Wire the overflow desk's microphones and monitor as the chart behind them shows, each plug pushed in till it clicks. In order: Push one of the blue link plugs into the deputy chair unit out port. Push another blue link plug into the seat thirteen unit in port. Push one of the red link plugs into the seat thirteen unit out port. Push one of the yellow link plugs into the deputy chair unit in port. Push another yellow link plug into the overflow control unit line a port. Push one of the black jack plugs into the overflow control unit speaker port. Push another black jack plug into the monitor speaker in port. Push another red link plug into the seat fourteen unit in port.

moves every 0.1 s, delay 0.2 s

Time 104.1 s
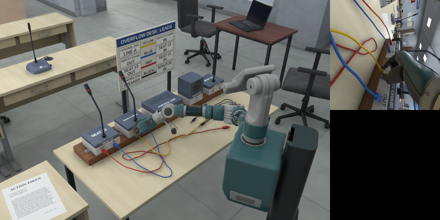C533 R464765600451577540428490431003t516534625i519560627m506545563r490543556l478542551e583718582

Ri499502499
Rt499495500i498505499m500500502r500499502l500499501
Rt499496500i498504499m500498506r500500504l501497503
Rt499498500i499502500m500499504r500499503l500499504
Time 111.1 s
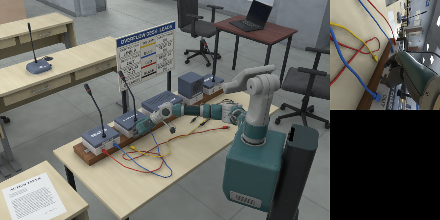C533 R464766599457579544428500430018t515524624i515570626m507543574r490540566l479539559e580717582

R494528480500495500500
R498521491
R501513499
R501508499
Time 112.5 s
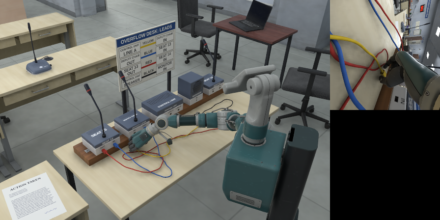C533 R459778588452579539436500423014t514527624i515567625m507543574r490540566l479539559e575725578

Rt500503500i501494500
Rt500503500i501494500
Rt500503500i501494500
R502488497t500499500i500497499
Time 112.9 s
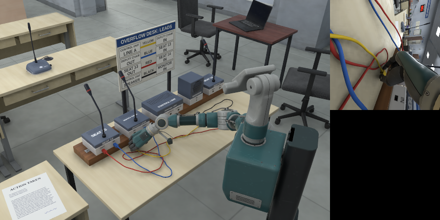C533 R459778588452579539436500423007t515530624i516561626m507543574r490540566l479539559e575724578

R505468495t501509497i502489496m500500499r500500499l500500499e507484510
R508450495t502519494i503482492m500500497r500500497l500500497
R511445496501501500500t501516495i502487495l501500497
R515454501500503500500t501517495i502486495m500500497r500500497
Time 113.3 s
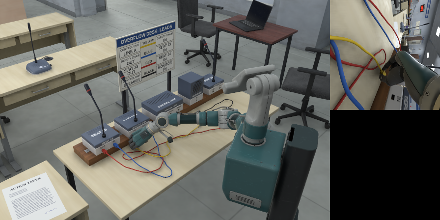C533 R460773587453579539436500423005t515530624i516558625m506543574r490540566l479539559e577722580

R520469509500507500500t501514496i502488496m500500497r500500497l501501498
R521484516500508500500t502512496i502489496m500500497l501501498
R515493516500506500500t501510497i501489496m500500497r500500497l500500498
R507496512500504500500m500500497r500501497l500500498
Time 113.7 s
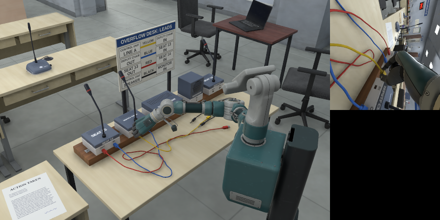C533 R466755589454579542433500426004t515532624i516558626m507544570r490540562l479539556e584713584

Rm500500497l500500498
Rt501511497m500500497r500501497l500501498
R501499498
Ri502490496m500500497r500501498l500501499
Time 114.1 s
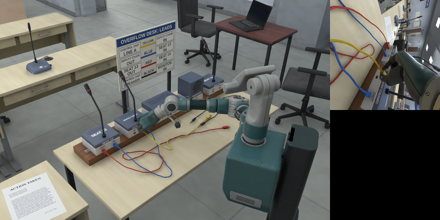C533 R470753594457579545428500431004t515532624i516558625m507544567r490541559l479540553e587711585

R501503499
R498519501499501499500
R495534502498501498500m500501499r499502499l500501499
R492532504
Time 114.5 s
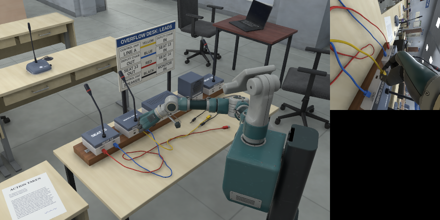C533 R470753594457578545428500431004t515532624i516558625m507544563r490542556l478541551e588711585

R492519506499500499500
R494506505t502512496i502488496
R496501503t501511497i501490497
hold
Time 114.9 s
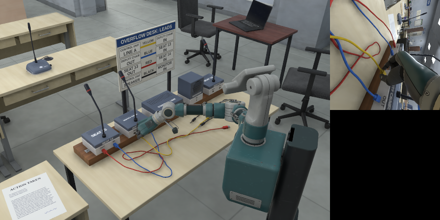C533 R467764596459580543428500431005t515532624i516558625m507545562r490543556l478542551e583716583

Rt501510497
Ri502489496
hold
R500499499
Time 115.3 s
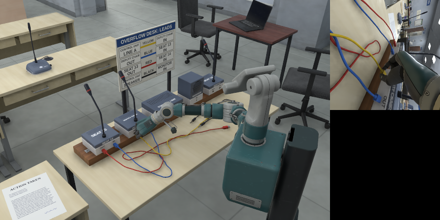C533 R466765597459581543427500431004t515532624i516559626m507545562r489543556l478542551e582717583

hold
hold
R500499500501500500500
R500499501
R499499501501500500500
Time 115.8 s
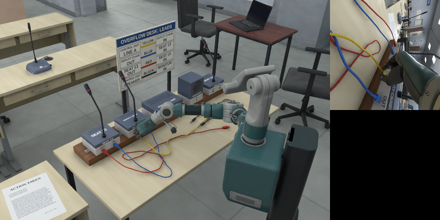C533 R466765598459581543427500431005t515532624i516558625m507545562r489543556l478542551e582717583

R498499501501500500500
R498499501
R498499502
hold
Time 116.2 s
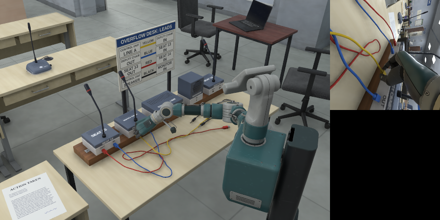C533 R465765598459580544428501431005t515532624i516558625m507545562r489543556l478542551e581717583

hold
Rt501513496i502487496
Rt501516495i502485494
Rt501518494i503482493
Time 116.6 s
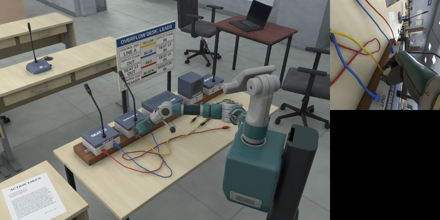C533 R464765599459580544428501431005t516532624i516558625m507545562r489543556l478542551e580717583

Rt502520493i504480492
R500499501t503531487i506470485m500500501
R499499502500499500500t503531486i504470484
R498499502t502527488i501473486
R497499505t503530486i504470484
